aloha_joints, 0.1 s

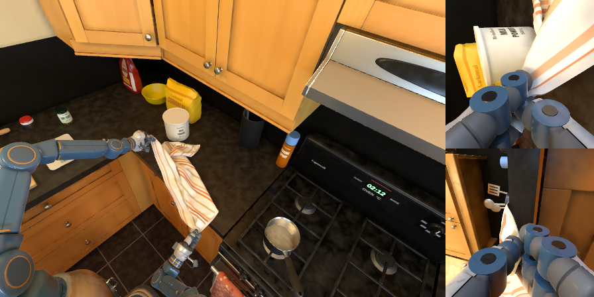R joints 24 105 20 91 136 101 -46, 531 -10 876, 96 14 26, 26 4 -97, 0, tips 0 -7 117, 16 9 120, -16 9 120. L joints 58 55 42 83 5 -17 -61, 670 483 1042, 89 16 -42, -41 -7 -91, 0, tips 0 -1 113, 23 3 113, -22 -2 116. Torso joints 269. Camera 296 -293 1870, 53 41 -74, 67 -74 8
[1.006, 0.961, 0.738, 1.451, 0.080, -0.298, -1.058, 0.00, 0.000, -0.001, 0.113, 0.023, 0.003, 0.113, -0.022, -0.002, 0.116, 0.418, 1.829, 0.343, 1.587, 2.373, 1.756, -0.798, 0.00, 0.000, -0.007, 0.117, 0.016, 0.009, 0.120, -0.016, 0.009, 0.120, 0.269]

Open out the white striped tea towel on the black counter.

[1.006, 0.961, 0.738, 1.451, 0.080, -0.299, -1.058, 0.00, 0.000, -0.014, 0.101, 0.015, 0.010, 0.108, -0.016, 0.011, 0.108, 0.418, 1.829, 0.343, 1.587, 2.373, 1.756, -0.798, 0.00, 0.000, -0.003, 0.115, 0.015, 0.008, 0.120, -0.015, 0.006, 0.119, 0.269]
